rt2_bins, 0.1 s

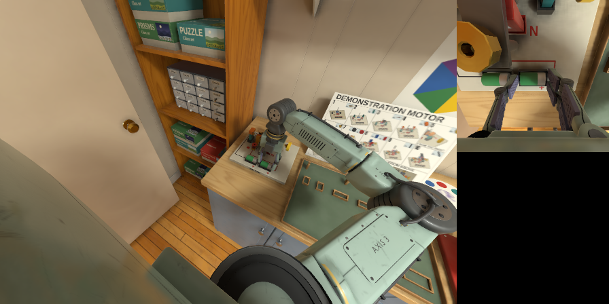R 680 119 55, 0 0 -100, 0 -100 0, 54. Base. Camera 225 42 561, 59 36 -72, 52 -85 0

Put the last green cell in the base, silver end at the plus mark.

0 128 128 128 128 128 128 123 128 128 128
